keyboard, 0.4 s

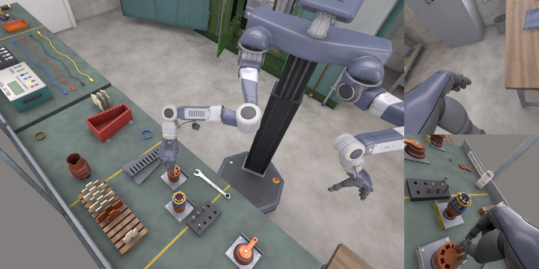R -72 908 543, 0 100 -7, -7 -7 -100, 0, tips 15 37 124, 17 53 126, 6 45 63, -10 42 56, -22 41 51. L 583 801 389, -9 99 -8, -98 -7 18, 96, tips 15 12 123, 21 -106 124, 4 -106 125, -13 -107 122, -28 -104 102. Base. Camera 1051, 5 78 62, 100 -6 0

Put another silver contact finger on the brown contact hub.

R> f2 s1 thumb 1 0 0
